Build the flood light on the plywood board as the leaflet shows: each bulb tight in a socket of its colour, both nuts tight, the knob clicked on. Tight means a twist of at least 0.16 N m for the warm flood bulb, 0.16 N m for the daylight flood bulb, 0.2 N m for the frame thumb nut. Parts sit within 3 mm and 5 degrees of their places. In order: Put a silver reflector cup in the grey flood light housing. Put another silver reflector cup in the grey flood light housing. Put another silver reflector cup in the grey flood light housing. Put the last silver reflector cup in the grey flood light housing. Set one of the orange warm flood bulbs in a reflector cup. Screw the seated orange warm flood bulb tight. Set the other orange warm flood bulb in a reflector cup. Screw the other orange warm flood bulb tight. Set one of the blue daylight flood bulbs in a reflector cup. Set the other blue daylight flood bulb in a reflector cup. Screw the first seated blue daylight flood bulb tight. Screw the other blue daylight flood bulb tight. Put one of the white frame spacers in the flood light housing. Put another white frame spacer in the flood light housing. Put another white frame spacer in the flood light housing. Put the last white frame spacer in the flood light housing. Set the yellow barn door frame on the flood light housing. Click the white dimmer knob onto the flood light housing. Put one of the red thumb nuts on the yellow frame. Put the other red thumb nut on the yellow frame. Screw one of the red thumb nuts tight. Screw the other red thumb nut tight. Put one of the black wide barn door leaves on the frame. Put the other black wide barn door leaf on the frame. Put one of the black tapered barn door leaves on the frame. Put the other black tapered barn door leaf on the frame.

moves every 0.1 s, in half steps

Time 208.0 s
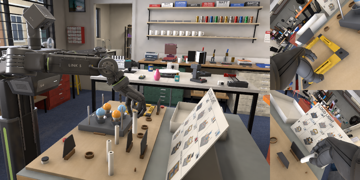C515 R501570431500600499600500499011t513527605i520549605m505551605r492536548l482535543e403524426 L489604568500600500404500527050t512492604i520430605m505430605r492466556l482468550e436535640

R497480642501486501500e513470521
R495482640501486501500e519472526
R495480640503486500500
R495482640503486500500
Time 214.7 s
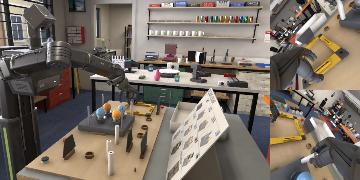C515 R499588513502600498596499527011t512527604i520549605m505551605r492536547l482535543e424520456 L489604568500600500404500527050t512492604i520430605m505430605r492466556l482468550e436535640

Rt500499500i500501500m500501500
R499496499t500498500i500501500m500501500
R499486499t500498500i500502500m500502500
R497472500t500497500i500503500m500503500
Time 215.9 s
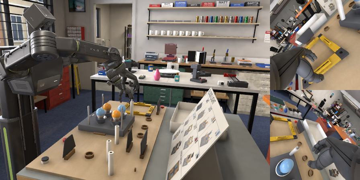C515 R495567496502600498597499526030t513518604i520560605m505560605r492535554l482533548e415511445 L489604568500600500404500527050t512492604i520430605m505430605r492466556l482468550e437535640

R464526368r500499502
R463528370
R463528370
R464530368
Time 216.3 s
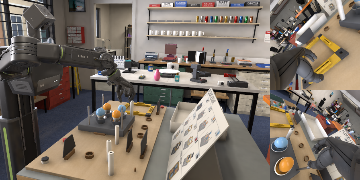C515 R490572475501600499596499526030t513518604i520560605m505560605r492534556l482533550e405515430 L489604568500600500404500527050t512492604i520430605m505430605r492466556l482468550e436535640

R464530368501500501500e437534439
R464530368
R464528368
R466528370
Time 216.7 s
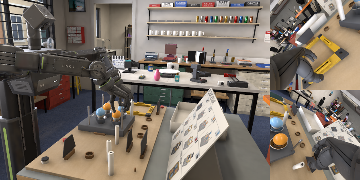C515 R485577453501600500596499526030t513518604i520560605m505560605r492534556l482533550e394521420 L489604568500600500404500527050t512492604i520430605m505430605r492466556l482468550e436535640

R466528370
R466528370500500503500e451532471
R466528370e457530476
R467528377e465530481
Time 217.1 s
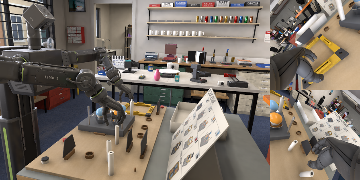C515 R481581433500600500596500527030t513518604i520560605m505560605r492534556l482533550e385528414 L489604568500600500404500527050t512492604i520430605m505430605r492466556l482468550e436535640

R474532408e478526488
R484534444
R492528476
R496516493
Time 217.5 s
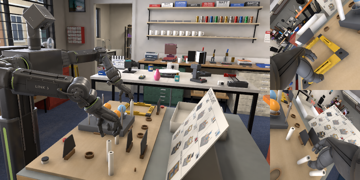C515 R478587421500600500596500527030t513518604i520560605m505560605r492534556l482533550e382531412 L489604568500600500404500527050t512492604i520430605m505430605r492466556l482468550e436535640

hold
R497502503
hold
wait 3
R499498504
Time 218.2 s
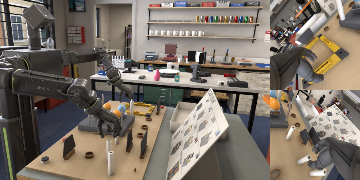C515 R478588421500600500596500526030t513518604i520560605m505560605r492534556l482533550e382532412 L489604568500600500404500527050t512492604i520430605m505430605r492466556l482468550e436535640

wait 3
R499498501
hold
hold
R499508501
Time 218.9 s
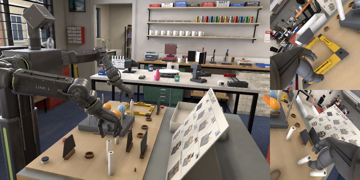C515 R478588421500600500596500526030t513518604i520560605m505560605r492534556l482533550e382532412 L489604568500600500404500527050t512492604i520430605m505430605r492466556l482468550e436535640

R499516501
R499530501
R499538501
R497538500
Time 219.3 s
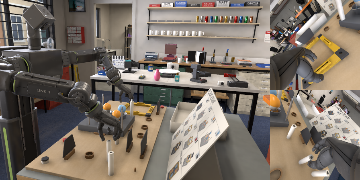C515 R478592421500600500596500526030t513518604i520560605m505560605r492534556l482533550e383533412 L489604568500600500404500527050t512492604i520430605m505430605r492466556l482468550e436535640

R497532500
R497520500
R499512501
R499504501
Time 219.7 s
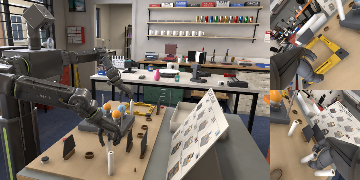C515 R478596421500600500596500527030t513518604i520560605m505560605r492534556l482533550e384535412 L489604568500600500404500527050t512492604i520430605m505430605r492466556l482468550e436535640

hold
hold
Rt500503500i500498500m500497500
Rt500505500i500496500m500495500
Rt500505500i500496500m500494500
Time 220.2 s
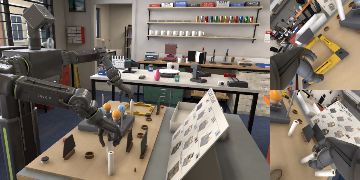C515 R478597421500600500596500526026t513520605i520559605m505558606r492534556l482533550e384535412 L489604568500600500404500527050t512492604i520430605m505430605r492466556l482468550e436535640

Rt500505500i500496500m500494500
Rt500504500i500495500m500494500
Rt500504500m500494500
Rt500504500i500495500m500494500
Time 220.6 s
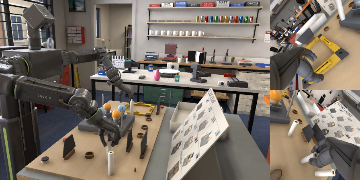C515 R478597421500600500596500526016t513525605i520554605m505552606r492534556l482533550e384535412 L489604568500600500404500527050t512492604i520430605m505430605r492466556l482468550e436535640

Rt500499500i500495500m500499499
Ri500495500m500500499
Ri500495500
Rt500501500i500495500
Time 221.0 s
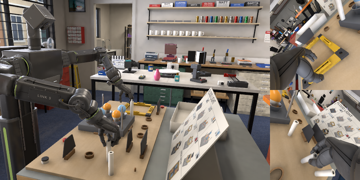C515 R478597421500600500596500526014t513523605i520548606m505551605r492534556l482533550e384535412 L489604568500600500404500527050t512492604i520430605m505430605r492466556l482468550e436535640

Rt500507498i499499499m500498499
Rt500509498m500497499r500500498l500501498
R499492501t501508498l500500498
R499482501t501506499i500497499r500500497
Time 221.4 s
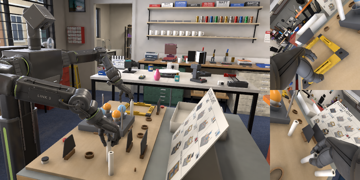C515 R478597421500600500596500526012t513526604i520549605m505551605r492534554l482533548e384535412 L489604568500600500404500527050t512492604i520430605m505430605r492466556l482468550e436535640

R497466503t501506499i500496499m500496499l500500498
R496454507t501507499i499495499r500500498
R491446536r500500498e492472500
R485442568l500501499e489464500
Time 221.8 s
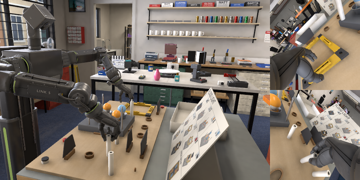C515 R478592422500600500596500526011t513526605i520548605m506550606r492534552l482533547e382533412 L489604568500600500404500527050t512492604i520430605m505430605r492466556l482468550e436535640

R481442600t500508498m499496498r500501498l500501499e494460503
R479446617t500509497m499495498l500501498e496462504
R476452625t501510497r500501498e507462510
R476454628i499495498m500495498l500501498
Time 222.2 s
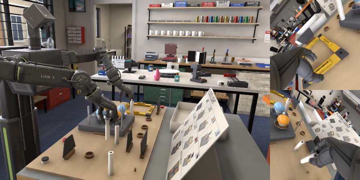C515 R474581440500600499596500526011t513526605i520548606m505550605r492535550l482534545e381526413 L489604568500600500404500527050t512492604i520430605m505430605r492466556l482468550e437535640

R475454627r499501498
R475454627
R475452627
R475454627501500501500e539454531
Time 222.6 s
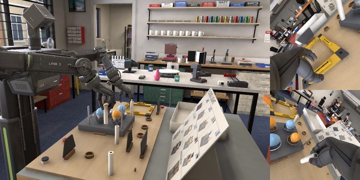C515 R470574461500600499596500526011t513526605i520548605m505550605r491535548l482535543e385520415 L489604568500600500404500527050t512492604i520430605m505430605r492466556l482468550e437535640

R478454627e544448538
R478454627
R475454627
R475454627
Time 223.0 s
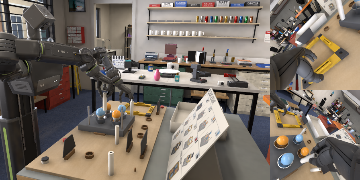C515 R467566482500600500597501526011t513526605i520548605m505550605r491535548l482535543e392512422 L489604568500600500404500527050t512492604i520430605m505430605r492466556l482468550e437535640

R475454627
R475456627e552446570
R475454627
R475456624
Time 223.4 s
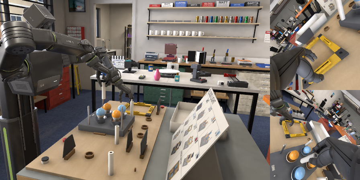C515 R463559503499600500597501526011t513526605i520548605m505550605r491535548l482535543e400503434 L489604568500600500404500527050t512492604i520430605m505430605r492466556l482468550e437535640

R476464623
R477476613t500509497r500501499l500500499e543464583
R482498581e532478563
R487516546
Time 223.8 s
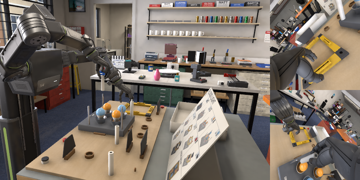C515 R459554522499600499597501526011t513526604i520548605m505550605r491536547l481535543e407496447 L489604568500600500404500527050t512492604i520430605m505430605r492466556l482468550e437535640

R493524516
R496518502t500506499i500497499m500496498l501500501
R497510497r500499501
hold
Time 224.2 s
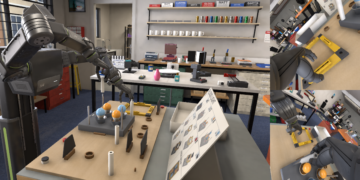C515 R458558524499600500597501526011t512525605i520548605m505550605r491536547l482535543e409497449 L489604568500600500404500527050t512492604i520430605m505430605r492466556l482468550e437535640

Rt500507498r500499501l500499501
hold
hold
hold
